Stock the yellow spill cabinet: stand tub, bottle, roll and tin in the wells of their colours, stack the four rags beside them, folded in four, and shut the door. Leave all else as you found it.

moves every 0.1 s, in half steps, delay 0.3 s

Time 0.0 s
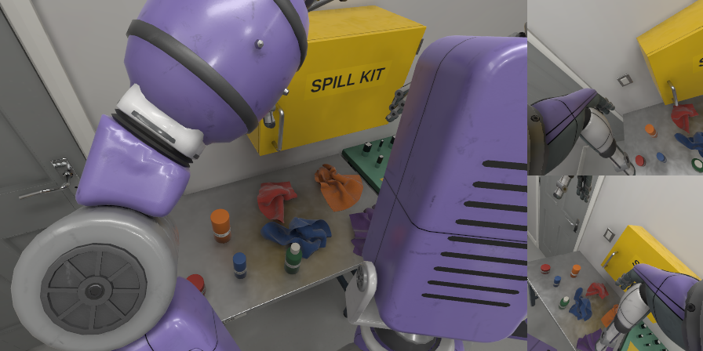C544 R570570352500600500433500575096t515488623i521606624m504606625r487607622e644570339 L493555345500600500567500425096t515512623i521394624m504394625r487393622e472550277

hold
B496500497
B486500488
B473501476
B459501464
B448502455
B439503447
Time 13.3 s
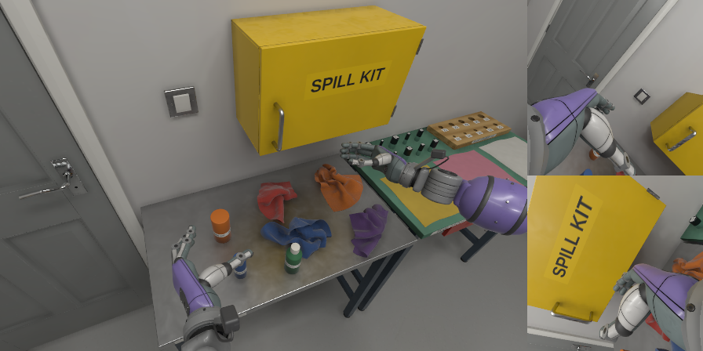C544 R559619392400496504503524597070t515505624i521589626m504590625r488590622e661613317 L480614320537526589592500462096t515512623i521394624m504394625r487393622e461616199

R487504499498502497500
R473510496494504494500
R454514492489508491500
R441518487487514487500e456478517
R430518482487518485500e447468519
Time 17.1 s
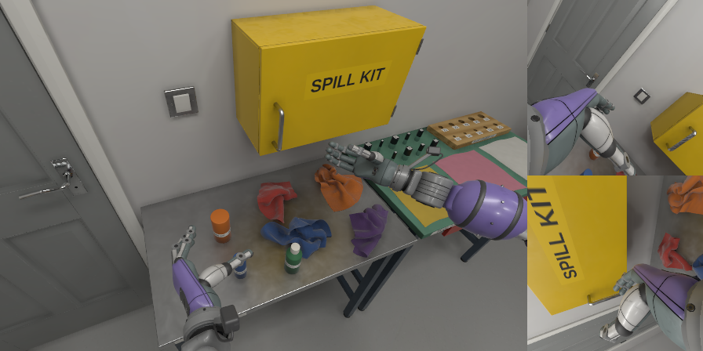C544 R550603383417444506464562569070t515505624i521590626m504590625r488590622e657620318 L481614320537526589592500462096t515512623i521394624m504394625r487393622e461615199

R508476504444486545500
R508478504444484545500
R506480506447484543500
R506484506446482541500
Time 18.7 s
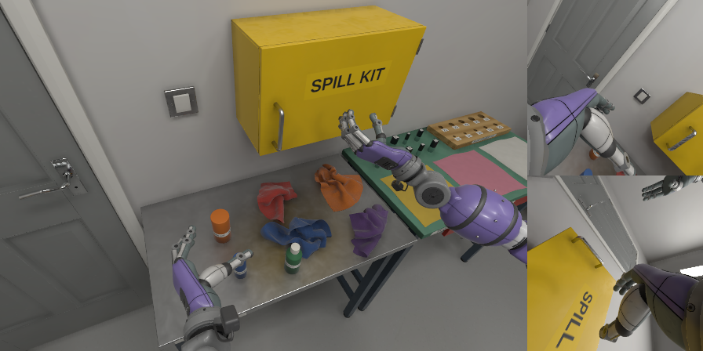C544 R557591391475461589410475464070t515505624i521590626m504590625r488590622e653630318 L481614320537526589592500462096t515512623i521394624m504394625r487393622e461616199

R490504499445474544500
R489504498447474543500
R488504496447474543500
R485506496448474545500
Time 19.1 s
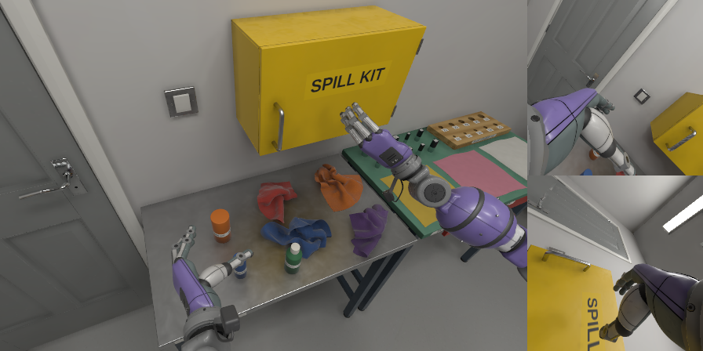C544 R555593391466488593431436466070t515505624i521590626m504590625r488590622e650634317 L481614320537526589592500462096t515512623i521394624m504394625r487393622e461616199

R484502494448474545500
R481500493447474547500e481512501
R484498494452476544500e481510501
R489500495468486528500e487508499
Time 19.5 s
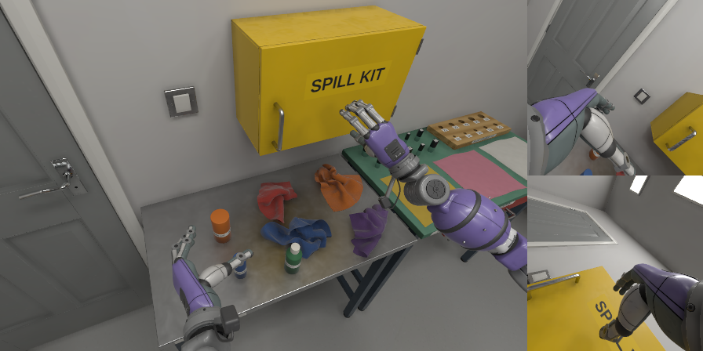C544 R552594390449509586461409486070t515505624i521590626m504590625r488590622e646637317 L481614320537526589592500462096t515512623i521394624m504394625r487393622e461616199

hold
hold
hold
R497498499492496510500t500505500i500495500m500494500r500495500
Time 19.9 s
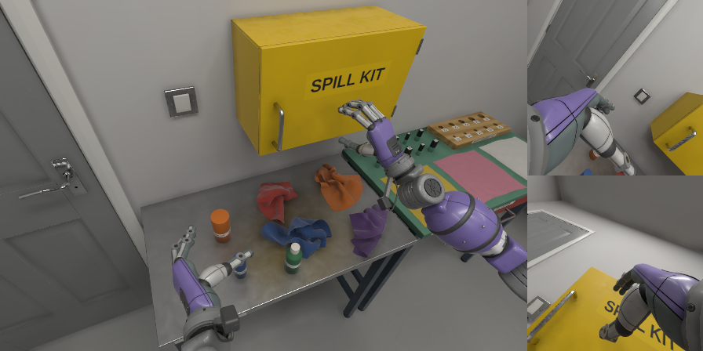C544 R549594389435516574485402509070t515505624i521590626m504590625r488590622e644638317 L481613320537526589592500462096t515512623i521394624m504394625r487393622e461616199

R492498498482490519500i500490500m500490500r500490500
R491498497475488524500t500505500m500495500r500495500
R492496498475490527500t500504500i500495500m500495500r500495500
R493494497475490527500t500504500i500498500m500497500
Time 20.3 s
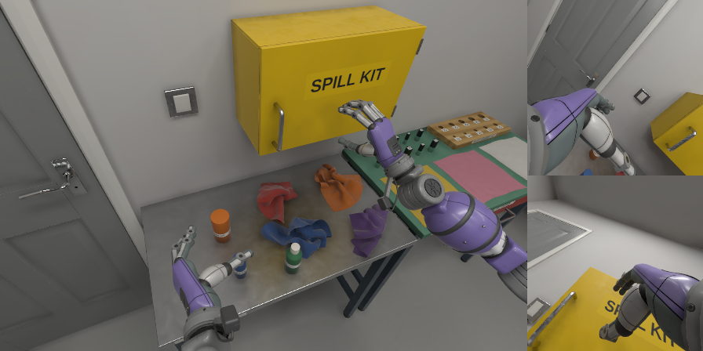C544 R548594389433516573489401512065t515507624i521587626m504587625r488587622e643640317 L481614320537526589592500462096t515512623i521394624m504394625r487393622e461616199

R492494498477492527500t500504500
R493492500478494529500t500503500i500497500m500499500e475516495
R493494500478494529500t500509499i500494499m500497499r500499500e469518494
R490492499478496529500t500501500i500501500m500499500
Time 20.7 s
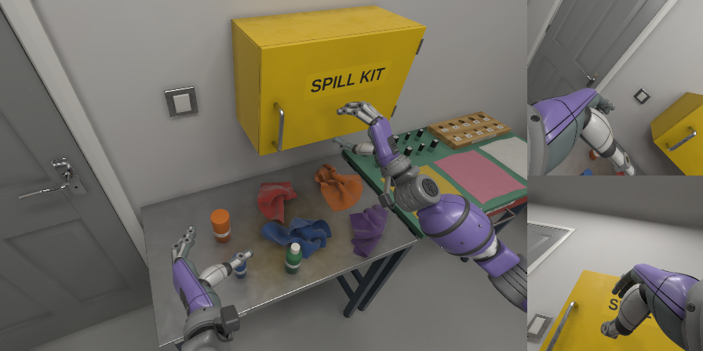C544 R546594388426516565504404528054t515511624i521580626m504581625r488581622e640642316 L481614320537526589592500462096t515512623i521394624m504394625r487393622e461616199

R487496499478498529500i500502500m500501500
R482496498478500532500m500501500
R480498499478500532500i500501500m500501500e445524486
R477502498477502530500
